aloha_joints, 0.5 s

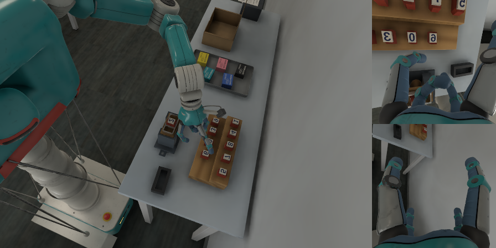R joints 29 63 11 108 -80 85 -117, 461 -346 389, 45 66 -60, 85 -52 7, 126, tips 0 -73 123, 72 0 123, 0 72 123, -72 0 123. L joints 45 56 -50 110 -118 73 18, 474 229 123, 28 -21 -94, 73 -59 35, 67, tips 0 98 106, 27 0 124, 0 17 79, -27 0 123. Torso joints 507. Base. Camera 514 -129 770, -11 51 -85, 93 36 10
[0.786, 0.972, -0.877, 1.923, -2.057, 1.278, 0.321, 0.53, 0.000, 0.098, 0.106, 0.027, 0.000, 0.124, 0.000, 0.017, 0.079, -0.027, 0.000, 0.123, 0.500, 1.096, 0.199, 1.878, -1.393, 1.490, -2.044, 1.00, 0.000, -0.073, 0.123, 0.072, 0.000, 0.123, 0.000, 0.072, 0.123, -0.072, 0.000, 0.123, 0.507, 0.000, 0.000, 0.000]

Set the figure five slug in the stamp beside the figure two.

[0.994, 0.734, -0.902, 1.229, -1.645, 1.240, -0.781, 0.53, 0.000, 0.099, 0.105, 0.028, 0.000, 0.123, 0.000, 0.017, 0.079, -0.028, 0.000, 0.123, 0.500, 1.096, 0.199, 1.878, -1.393, 1.490, -2.045, 1.00, 0.000, -0.073, 0.123, 0.072, 0.000, 0.123, 0.000, 0.072, 0.123, -0.072, 0.000, 0.123, 0.507, 0.000, 0.000, 0.000]
